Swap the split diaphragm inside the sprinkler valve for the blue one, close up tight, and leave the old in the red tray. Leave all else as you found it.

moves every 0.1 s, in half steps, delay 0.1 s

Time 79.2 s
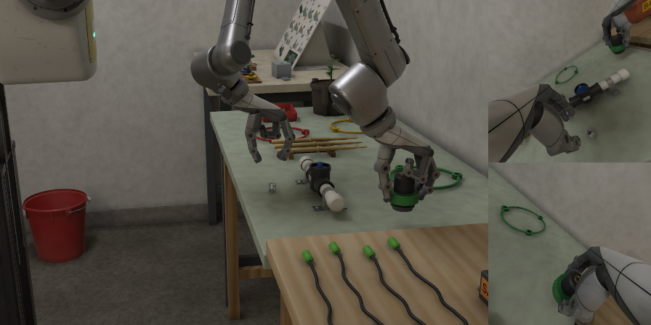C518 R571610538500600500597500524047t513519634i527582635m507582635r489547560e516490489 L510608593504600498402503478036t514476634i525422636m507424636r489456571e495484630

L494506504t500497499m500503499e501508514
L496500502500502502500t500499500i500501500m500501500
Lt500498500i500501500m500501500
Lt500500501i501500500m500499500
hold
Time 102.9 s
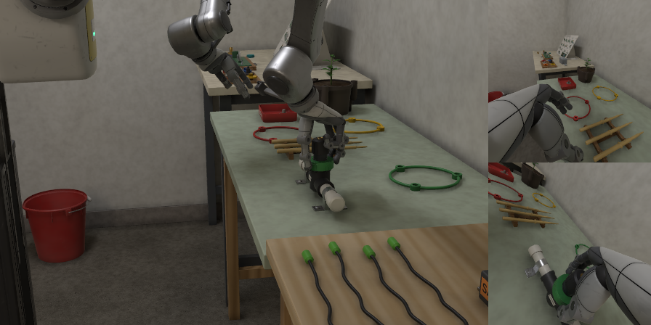C518 R537607585501600500579500561059t513514634i526589636m507589635r489543571e520489514 L498583659561579502503500400074t511494634i526404635m507404635r489457571e475486689

R498496500t500498500i500489500
R498496500500502500500t500509499i499496499m500496499
R498498498500526500500t503532493i498487497m500487496r500501498
R496498498500570500500t506551482i497479493m499478491r500500497
R496498500502600500500t507555479i497475493m499476491r500500497e504544546
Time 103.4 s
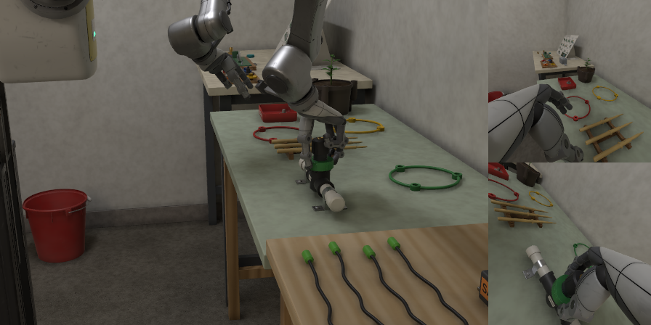C518 R537607585500600499584500554050t513515634i526581636m507582636r489543571e520490515 L498583659561579502503500400074t511494634i526404635m507404635r489457571e475486689

R498498500500610498500t507555477i497472491m499472489r500500497
R500498502500612498500t507554478i496471492r500500497
R500498500500612500500t507554478i496471492r500500497
R500498500500612500500t507554478r500501497
R498498500498612498500t507554477r500501497
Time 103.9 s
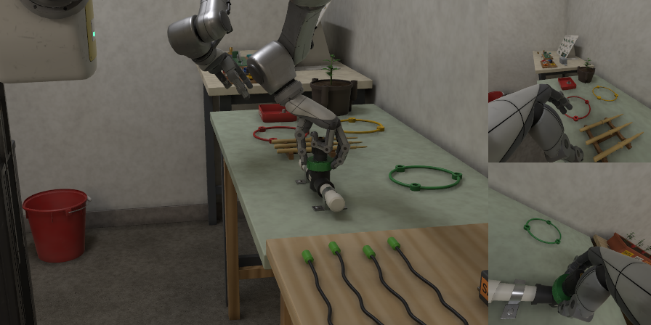C518 R537607585500600500591500459048t513518634i526581635m506582635r489544566e520503528 L498583659561579502503500400074t511494634i526404635m507404635r489457571e475486689

R498498500500612498500t507554477r500501497
R498498500500610500500t507554477r500501497
R498498500500610500500t506554477
R498498500500612498500t506553477r500501499
R498498500502612498500t506553478i496470491r500501499
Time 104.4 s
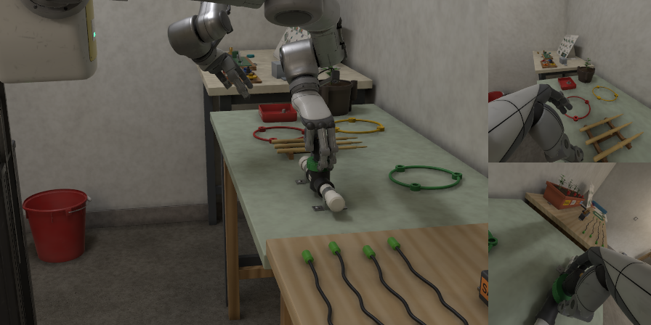C518 R537607585500600500512500401047t513519634i527582636m506583635r489545561e517518538 L498583659561579502503500400074t511494634i526404635m507404635r489457571e475486689

R498498500502610498500t506553478
R498498500502612500500t506553478
R498498500502610500500t506553478
R498498500502610498500t506553478
R498500500502610498500t506553478
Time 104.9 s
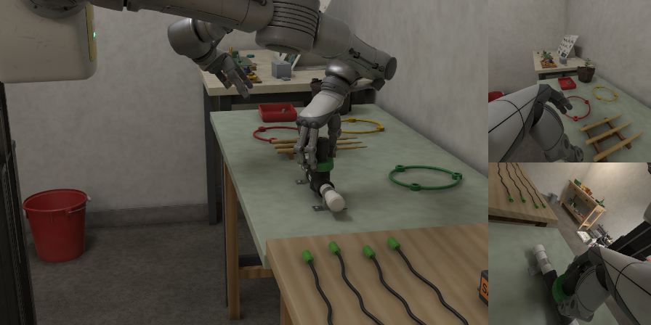C518 R537607585500600499420500440047t513519634i527582636m506583635r489546560e515530536 L498583659561579502502500400074t511494634i526404635m507404635r489457571e475486689

R498500500502610498500t506553478
R498500500502610498500t506553478
R498500500502612498500t506553477
R498500500502612498500t506553477
R498500500502610498500t506553477
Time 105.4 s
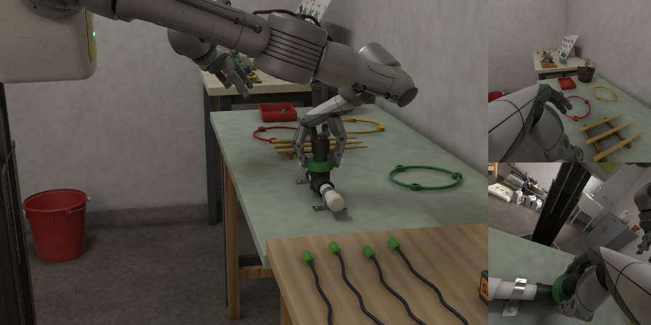C518 R537608585501600499408501539047t513518634i527582636m506582635r489546560e514538512 L498583659561579502502500400074t511494634i526404635m507404635r489457571e475486689

R498500500502610498500t506553477
R498498500504586498500t506554477
R498498500504542500500t506554478
Rt506554478
Rt506554477
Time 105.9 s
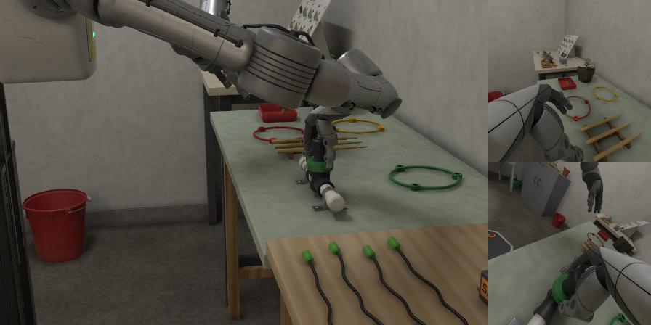C518 R537608585500600500465500593047t513518634i527581635m506582635r489546560e509541489 L498583658561579502503500400074t511494634i526404635m507404635r489457571e475486689

Rt506554477
Rt502530493i498485497m500486496
Rt500499500i500499500m500499500
R498498500498498498500i500501500m500501500
hold
R498500500500474500500t500501500i500501500
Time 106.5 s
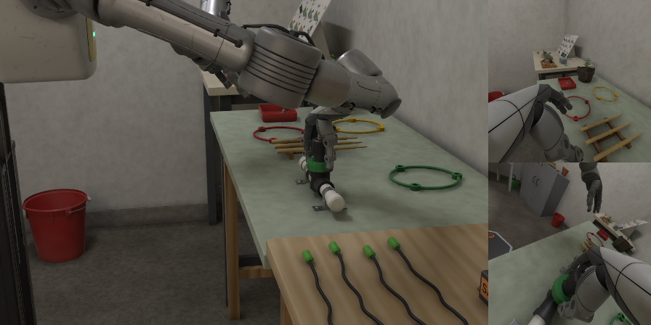C518 R537608585500600500464500593052t513515634i527583636m506583636r489546560e509541489 L498583659561579502503500400074t511494634i526404635m507404635r489457571e475486689

R498500498500430500500t500501500i500501500m500501500
R498500500498400500500t500497500i500504500m500504500r500500501
R498498502498390500500t499493500i499508500m500509500r500498505
R498496502498388502500i499511499m501512499r500499506
R498496500498388500500t500497500i499506500m501506500r500499506
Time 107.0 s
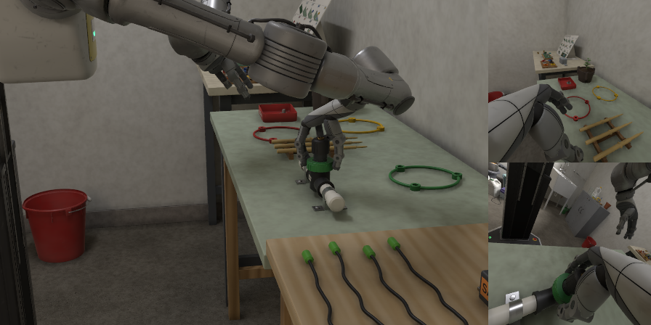C518 R537608585501600501410500544063t512511634i526590636m506590636r489545563e514538513 L498583659561579502503500400074t511494634i526404635m507404635r489457571e475486689

R496496500496388500500i499500500m501501500r500499506
R496496498496388500500t500501500i500497500m500497500
R498496498496388500500t500501500m500497500r500499503
R498496498496388498500m500497500r500500502
R498496498498386498500t500501500r500500501
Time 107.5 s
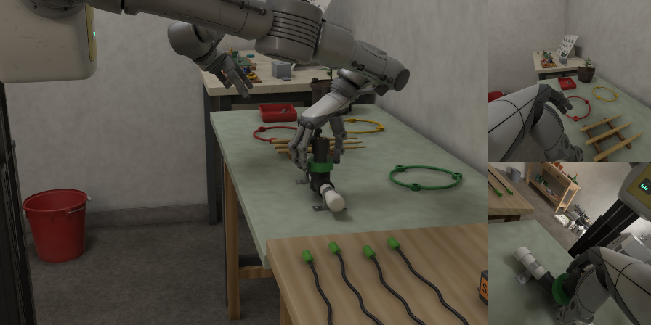C518 R537608585500600501411500454066t512510634i526591635m507593635r489544570e515531533 L498583659561579502503500400074t511494634i526404635m507404635r489457571e475486689

R498496498498388500500m500499500
R498498498496388500500
R498498498498388498500
R498498498498388498500
R498498496498388500500
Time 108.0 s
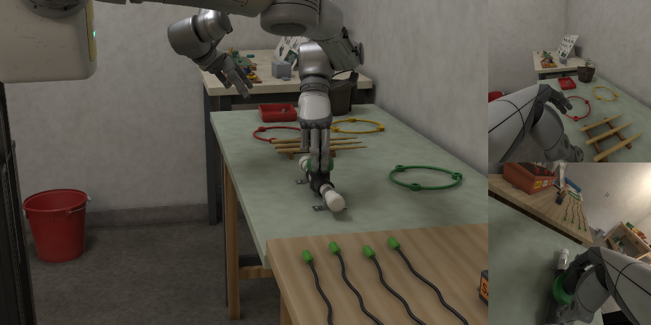C518 R537608586500600500496500400064t512510634i526591635m507591635r489544571e517519539 L498583659561579502503500400074t511494634i526404635m507404635r489457571e475486689

R498498498498390500500
R498496498500390500500
R498496498500390500500
R498496498500390500500
R496498496500392500500
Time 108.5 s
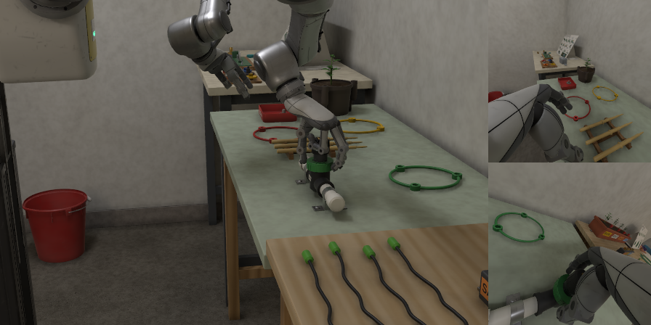C518 R537608585501600500590499456064t512511634i526591635m507591635r489544571e520501529 L498583659561579502502500400074t511494634i526404635m507404635r489457571e475486689

R498498496500392502500
R498498498500390502500
R498498498500390500500
R498496498502416500500
R500496498502460502500
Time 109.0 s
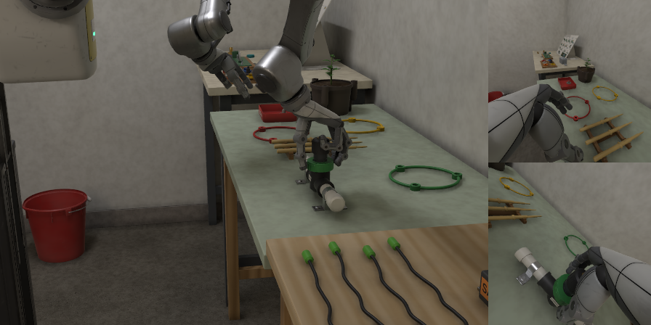C518 R537608585501600499585500553064t512511634i526591635m507591635r489544571e520491515 L498583659561579502502500400074t511494634i526404635m507404635r489457571e475486689

hold
hold
R498500498502502500500
R498498498
hold
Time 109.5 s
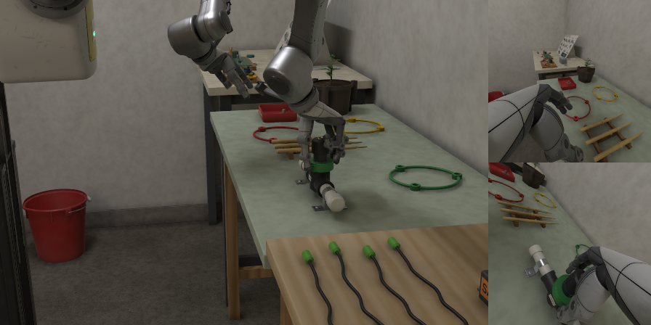C518 R537608585500600500579500561064t512511634i526591635m507591635r489544571e520490513 L498583659561579502503500400074t511494634i526404635m507404635r489457571e475486689

Rt500503500i500496500m500496500
Rt501506500i500492500m500493500
R498500500500502500500t502509500i500490500m500490500
Rt502511500i500489500m500489500
Rt500499500i500489500m500496500
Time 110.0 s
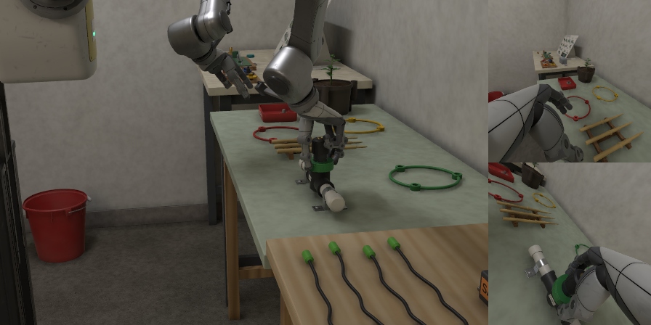C518 R537608585500600500579500561053t513515634i526584635m507585635r489544571e520490514 L498583659561579502503500400074t511494634i526404635m507404635r489457571e475486689

R498498498500502500500t501519497i499492499m500492497r500500499
R498500498500526500500t504540489i497483496m499483494r500500497
R498500498500570500500t507555478i497476492m499475490e503530526
R498498500500600500500t506553479i497475493m499476491r500500497
R498498500500610498500t507554478i497472492m500473490r500500497
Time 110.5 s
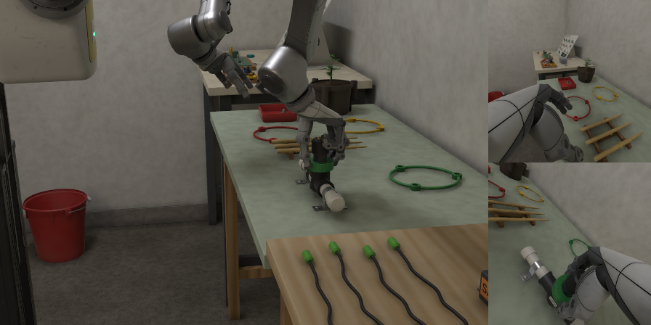C518 R537608585500600500592500540048t513517634i526581635m506582635r489544569e520493516 L498583659561579502503500400075t511494634i526404635m507404635r489457571e475486689

R500498500500612498500t507553478m500472490r500500497
R500500500500612500500t507554478r500500497
R498500500498612500500t507554477i495472492r500501497
R498500500498612498500t507554477r500501497
R498500500500612498500t507554477r500501497
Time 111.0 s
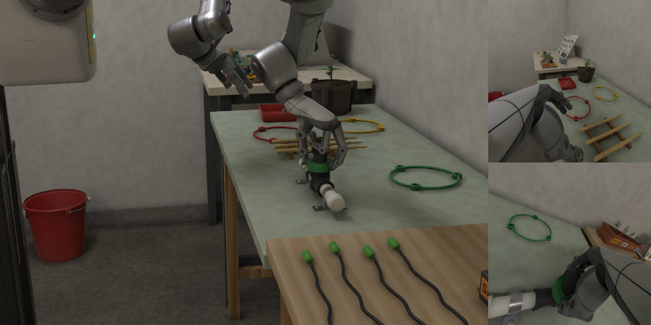C518 R537608585500600500581500442047t513518634i528581635m507582635r489544564e520507530 L498583659561579502503500400074t511494634i526404635m507404635r489457571e474486689

R498500500500612498500t507554477
R498500500500612500500t507553477r500501498
R498500500502612500500t507553477
R498500500502610498500t507553478r500501499
R498500500500610498500t507553478i496470491
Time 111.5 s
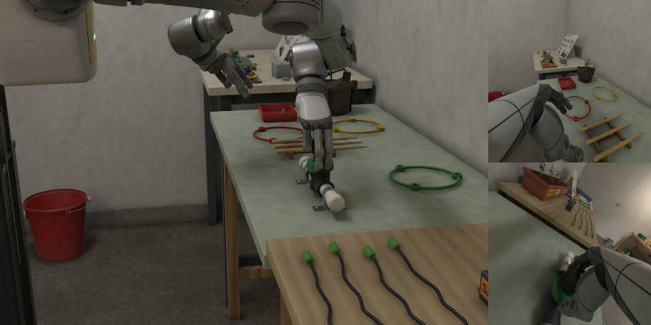C518 R537608585500600500490500401047t513519634i527582636m507583635r489546561e517522539 L498583659561579502503500400074t511494634i526404635m507404635r489457571e474486689

R498500500502610500500t507553478
R498500500502610498500t507553478
R498500498502610498500t507553478
R498500498502610498500t507553478m498471489
R498500500502610500500t507553478
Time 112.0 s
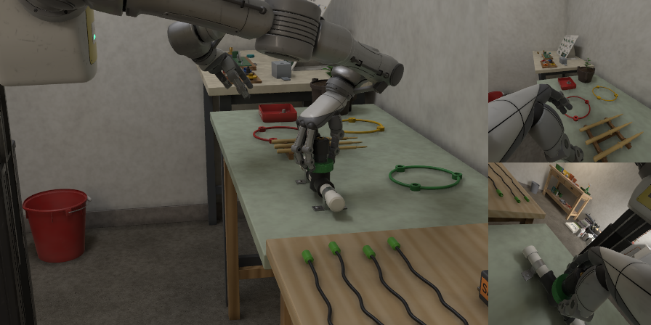C518 R537608585500600499409500458047t513519634i528582636m508583635r489546560e515533533 L498583659561579502502500400074t511494634i526404635m507404635r489457571e474486689

R498500500502612500500t507553477
R498500500502610498500t507553477
R498502500502612498500t507553477
R498502500502612498500t507553477
R498500500502610498500t507553477
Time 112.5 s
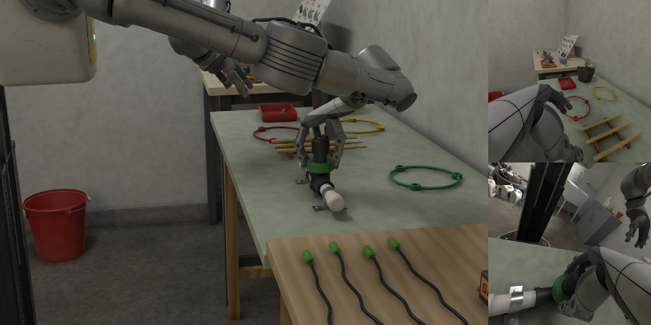C518 R537608585500600499424501566047t513518634i528581635m506582635r489546560e512542500 L498583658561579502502500400074t511494634i526404635m507404635r489457571e474486689

R498500500502586498500t507553477
R498500500504542498500t507554477
R498500502502510498500t507554477i495471491
Rt507554477
Rt507554477
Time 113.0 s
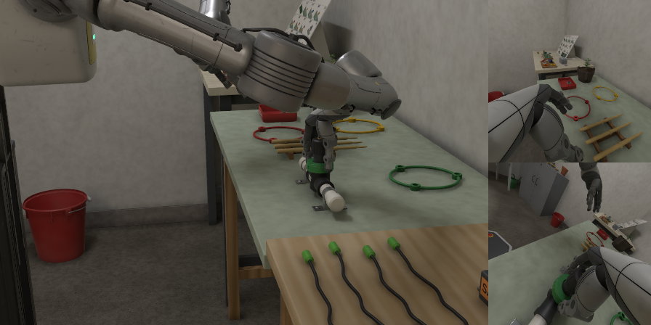C518 R537608585500600500465500594047t513518634i528581635m506582635r489546560e509542489 L498583658561579502503500400074t511494634i526404635m507404635r489457571e474486689

Rt503530493i497485497m500486496
Rt500501500i501500500m500499500
Rt500499500m500501500
R500500500498498500500i500501500
R498500498498472500500t500501500i500501500m500501500
R498500498500428500500t500501500m500501500
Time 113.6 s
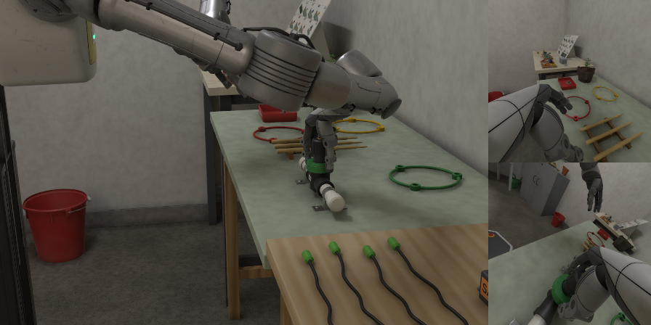C518 R537608585500600500462500593052t513515634i528583635m506584635r489546560e509542490 L498583659561579502503500400074t511494634i526404635m507404635r489457571e474486689

R498500500500398500500t500497499i500504500m500504500r500500501
R498498502498390500500t499493499i499508500m501508500r500498505
R498496502498388500500i498511500m501511500r500499506
R496496500498388500500t499496501i498506500m501506500r500499506
R496496500496388500500t500500501i499501500m500501500r500499506
